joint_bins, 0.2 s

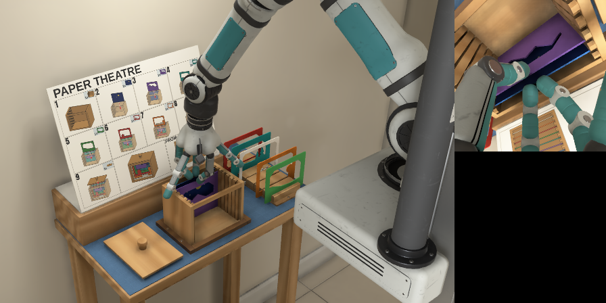R joints -17 38 109 0 28 15, 561 154 936, 8 2 -100, 100 4 8, 14, tips 0 -15 147, 112 -36 130, 9 12 147, -9 12 147, -111 -36 131. Torso joints 786. Base. Camera -448 849 1757, 67 -53 -52, -61 -79 1

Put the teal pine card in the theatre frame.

128 123 129 128 132 128 23 128 128 128 128 128 128 128 128 128 128 128 128 128 127 127 128 128 128 128
